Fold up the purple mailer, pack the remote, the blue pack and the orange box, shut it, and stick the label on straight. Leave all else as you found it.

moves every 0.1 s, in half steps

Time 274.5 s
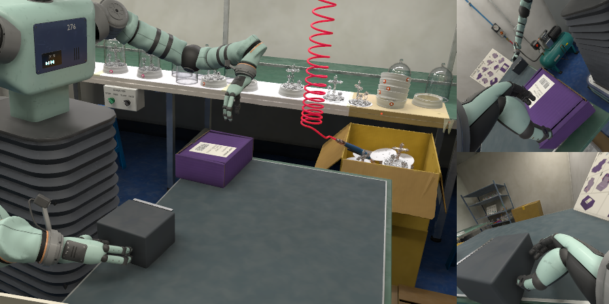C523 R452635444541547578588500453044t512511604i517567605m503567605e359582456 L508610583500600499539502592058t513496605i518426605m503426605e472585655

R504498516
R506498517
R507498519500502500500
R509498521i501500501
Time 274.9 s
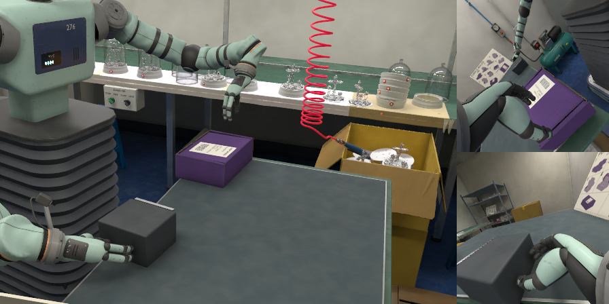C523 R452635445542547578588500452044t511511604i517567605m503567605e358582456 L508610582500600499539501592058t513496605i518426605m503426605e472585655

R509498523t502500501
R509498523
R510498525t503499500
R512498527t503499500i502500500
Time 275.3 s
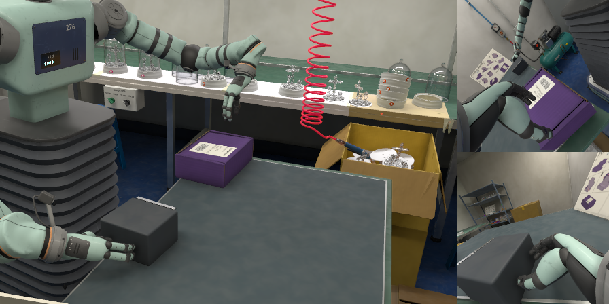C523 R453635446542547577588500452043t511512605i517568606m503567605e358581456 L508610582500600499539501592058t513496605i518426605m503426605e472585655

R512500529t504499500
R512498531
R513498533
R513498533500500498500t505499501
